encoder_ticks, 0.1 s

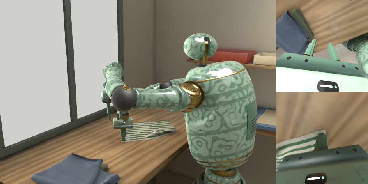R joints 92 -12 -96 52 110 -95 -37, 545 99 14, 0 -1 -100, 74 67 0, 0. L joints 129 71 -99 122 146 -121 51, 430 324 237, -1 0 -100, -66 -75 1, 41. Torso joints 195. Base. Camera -359 1364 685, 52 -82 -25, -85 -53 -1
3092,1906,951,2640,3300,964,1624,0,3520,2860,922,3439,3710,667,2634,41,195,0,0,2048

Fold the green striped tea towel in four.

3074,1824,962,2527,3286,973,1577,0,3520,2860,922,3437,3710,667,2632,41,195,0,0,2048
